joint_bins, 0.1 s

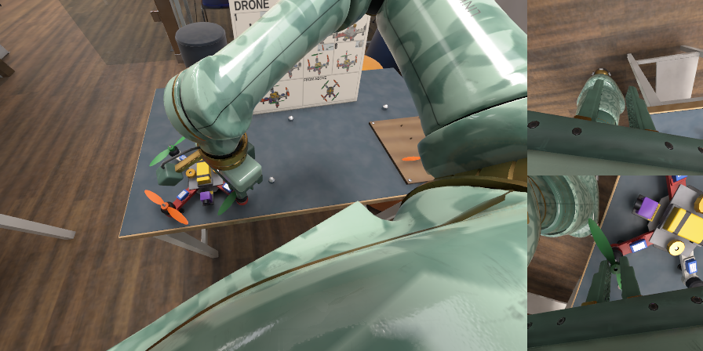R joints 117 23 -103 132 124 -90 26, 320 -59 98, 0 0 -100, 96 29 0, 14. L joints 82 87 -64 124 134 -120 -54, 375 404 122, 0 0 -100, 75 -67 0, 33. Torso joints 277. Base. Head -29 60. Camera 150 -31 435, 44 -24 -87, -48 -88 0

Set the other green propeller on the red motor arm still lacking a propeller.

127 129 127 128 127 129 129 16 128 128 128 128 128 128 128 76 128 128 128 128 128 128
